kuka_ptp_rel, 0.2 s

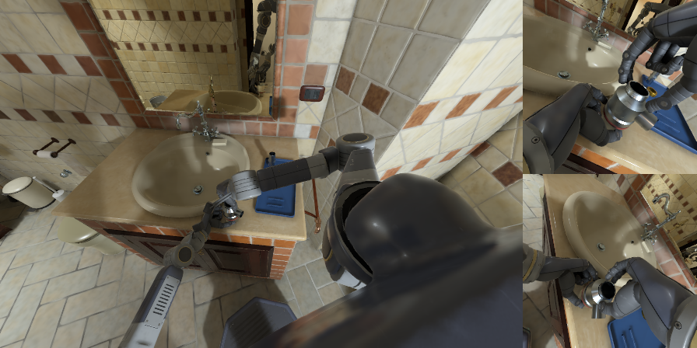R joints 52 75 -107 115 34 -67 72, 455 -148 112, -1 -1 -100, 100 9 -1, 44, tips 15 17 124, 24 76 125, 6 76 125, -10 40 62, -22 39 55. L joints 28 18 -73 76 58 -21 25, 458 -136 28, -11 -86 -50, -99 13 0, 33, tips 15 -13 124, 15 -77 125, 7 -45 63, -10 -43 56, -22 -42 51. Torso joints 709. Base. Head -35 48. Camera 98 -47 670, 55 -38 -75, -57 -82 0

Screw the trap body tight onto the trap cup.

R: PTP_REL {A1 3.45, A2 6.47, A3 -3.12, A4 -2.47, A5 12.07, A6 18.12, A7 -21.02}
R: GRIP(44.6)
R: SET_ring({ring_x 0.1, ring_y -0.3, ring_z 1.5})
R: SET_little({little_x -0.6, little_y 0.0, little_z 1.3})
L: PTP_REL {A1 -0.11, A2 0.05, A3 0.04, A4 -0.06, A5 -0.03, A6 0.04, A7 0.08}
L: GRIP(17.6)
